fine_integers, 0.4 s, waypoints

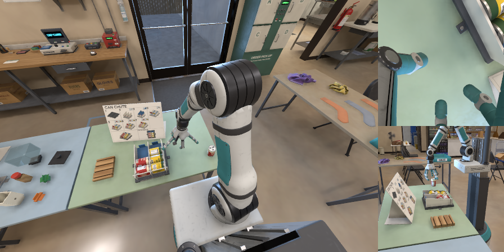R 467 114 161, -1 15 -99, 100 4 0, 64, tips 0 -40 147, 111 -36 131, 24 33 147, -24 33 147, -112 -37 129. Base. Camera 16 168 879, 61 -16 -77, -26 -97 0
46671,11427,16148,-20976,-21851,-1564,6447,0,-4012,14686,11096,-3608,13088,2355,3276,14679,-2357,3261,14683,-11221,-3675,12925,0,0,0

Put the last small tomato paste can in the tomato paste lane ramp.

42255,-4760,15305,-19956,-21232,-2849,6474,0,-4052,14693,11251,-3706,12927,2355,3250,14672,-2370,3267,14678,-11256,-3687,12887,-1,4,0
